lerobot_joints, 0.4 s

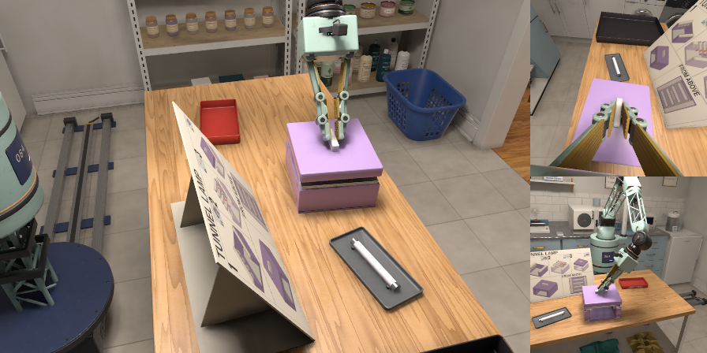R joints 6 51 84 -46 55 -59, 896 -298 152, -7 -59 -81, -99 11 0, 15. Torso joints 160. Camera 565 -1068 697, 17 75 -64, 97 -23 -1
{"j1.pos": 6.4, "j2.pos": 50.6, "j3.pos": 84.4, "j4.pos": -46.0, "j5.pos": 55.3, "j6.pos": -59.3, "grip.pos": 9, "t1.pos": 159.8}

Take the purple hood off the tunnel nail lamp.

{"j1.pos": 6.4, "j2.pos": 50.1, "j3.pos": 84.2, "j4.pos": -45.6, "j5.pos": 55.9, "j6.pos": -60.0, "grip.pos": 0, "t1.pos": 159.8}
